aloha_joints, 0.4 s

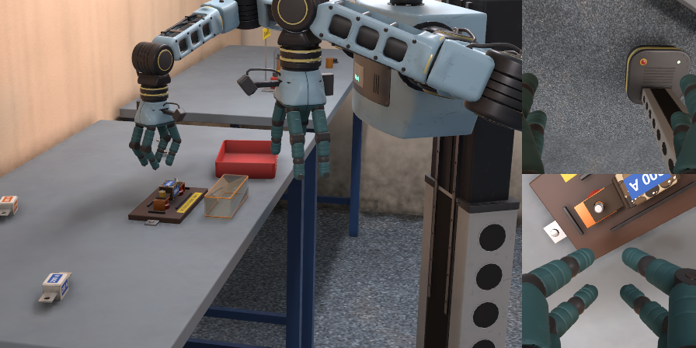R joints 102 52 -116 95 96 -73 7, 500 -269 931, 0 0 -100, 83 55 0, 22, tips 18 -19 131, 19 18 131, -19 18 131, -19 -18 131. L joints 103 86 -81 121 -78 109 -53, 362 359 1106, 0 0 -100, 0 -100 0, 112, tips 19 66 131, 19 -66 131, -19 -66 131, -19 66 131. Torso joints 722. Base. Camera 710 1543 1466, -23 -93 -30, -97 24 0
[1.793, 1.506, -1.405, 2.111, -1.353, 1.894, -0.929, 1.00, 0.019, 0.066, 0.131, 0.019, -0.066, 0.131, -0.019, -0.066, 0.131, -0.019, 0.066, 0.131, 1.787, 0.908, -2.031, 1.660, 1.680, -1.271, 0.120, 0.19, 0.018, -0.019, 0.131, 0.019, 0.018, 0.131, -0.019, 0.018, 0.131, -0.019, -0.018, 0.131, 0.722, 0.000, 0.000, 0.000]

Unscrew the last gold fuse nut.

[1.794, 1.507, -1.404, 2.112, -1.351, 1.895, -0.929, 1.00, 0.019, 0.066, 0.131, 0.019, -0.066, 0.131, -0.019, -0.066, 0.131, -0.019, 0.066, 0.131, 1.729, 0.612, -1.949, 1.527, 1.714, -1.295, -0.794, 0.21, 0.018, -0.020, 0.131, 0.019, 0.019, 0.131, -0.019, 0.019, 0.131, -0.019, -0.020, 0.132, 0.722, 0.000, 0.000, 0.000]
